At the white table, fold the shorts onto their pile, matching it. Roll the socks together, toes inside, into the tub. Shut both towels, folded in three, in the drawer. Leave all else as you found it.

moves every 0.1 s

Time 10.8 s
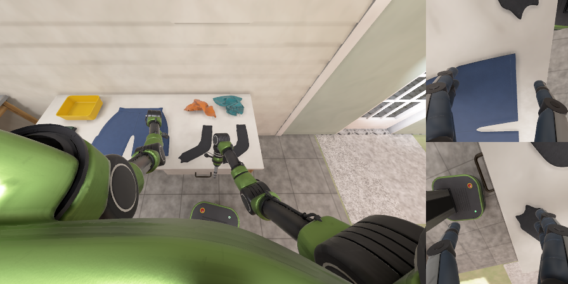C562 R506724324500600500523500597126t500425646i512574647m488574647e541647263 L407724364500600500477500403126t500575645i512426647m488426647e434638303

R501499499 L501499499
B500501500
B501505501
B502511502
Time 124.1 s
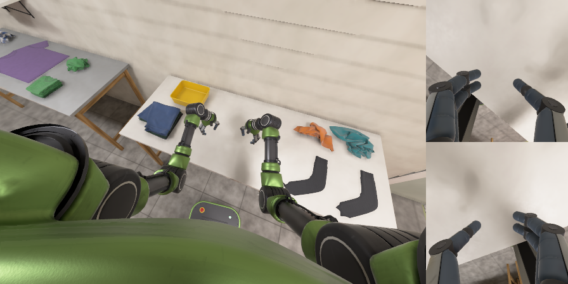C562 R554693358500600500573500431055t500463645i512535647m488535647e555649262 L493693372500600501592500538055t500537645i512464646m488465647e452650284

B489421511
B490422510
B490423510
B490423510
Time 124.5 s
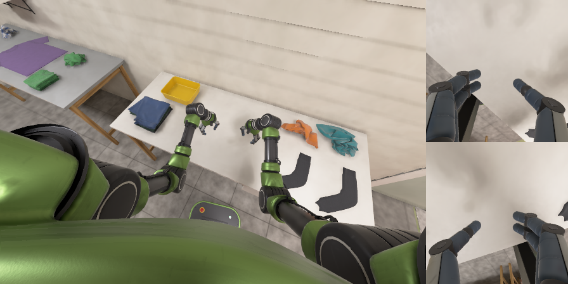C562 R554693359500600500573500431055t500463645i512535647m488535647e558649261 L493693373500600501592500538055t500537645i512464646m488465647e455650283

B490424510
B490425510
B490427510
B490428510
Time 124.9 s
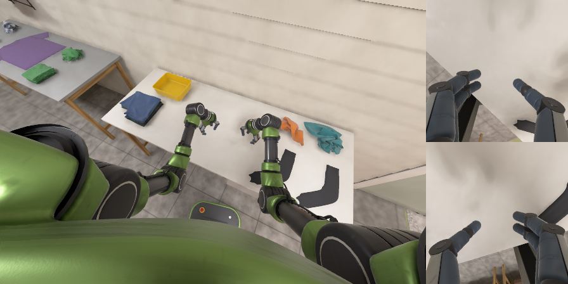C562 R554693358500600500573500431055t500463645i512535647m488535647e555649262 L493693372500600501592500538055t500537645i512464646m488465647e452650284

B491430509
B491431509
B491434509
B491436508
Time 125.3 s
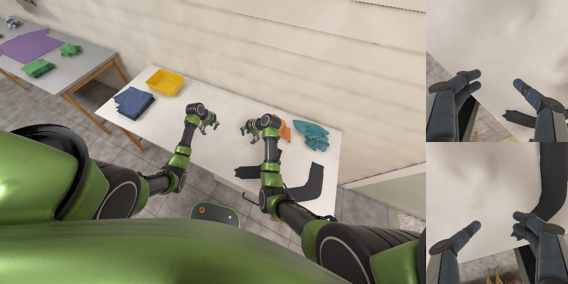C562 R554693358500600500573500431055t500463645i512535647m488535647e555649262 L493693372500600501592500538055t500537645i512464646m488465647e452650284

B492439508
B492441508
B492444508
B492446507
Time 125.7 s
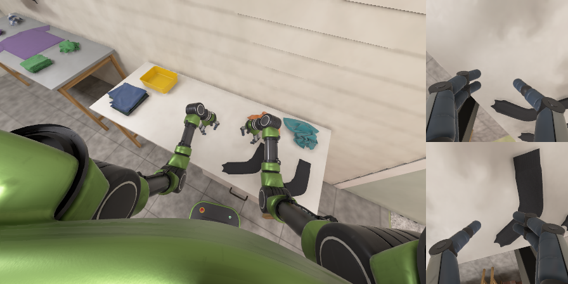C562 R554693358500600500573500431055t500463645i512535647m488535647e558649261 L493693372500600501592500538055t500537645i512464646m488465647e455650282

B493449506
B494453506
B494456506
B494459506
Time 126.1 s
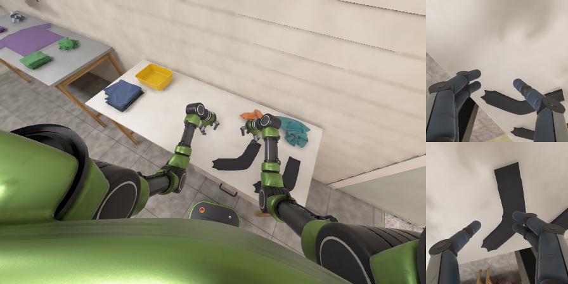C562 R554693358500600500573500431055t500463645i512535647m488535647e556649261 L493693372500600501592500538055t500537645i512464646m488465647e453650283

B495463505
B496467504
B496470504
B496473504
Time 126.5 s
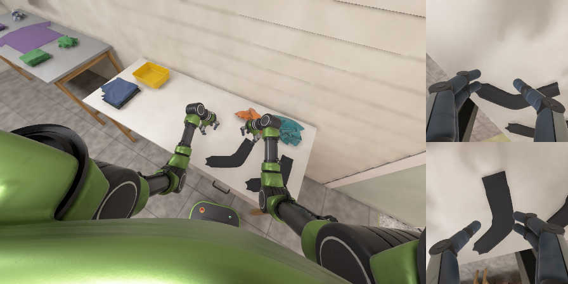C562 R554693358500600500573500431055t500463645i512535647m488535647e558649261 L493693372500600501592500538055t500537645i512464646m488465647e455650282

B497477503
B497481502
B498485502
B498489502
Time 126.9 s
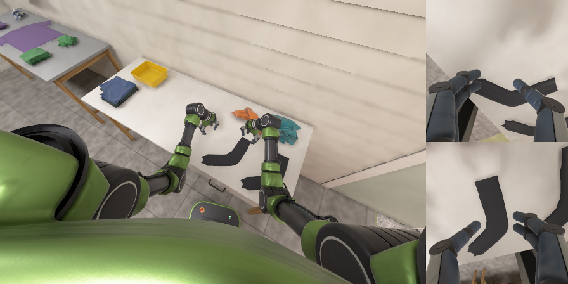C562 R554693358500600500573500431055t500463645i512535647m488535647e558649261 L493693372500600501592500538055t500537645i512464646m488465647e455650282

B499493501
hold
hold
hold
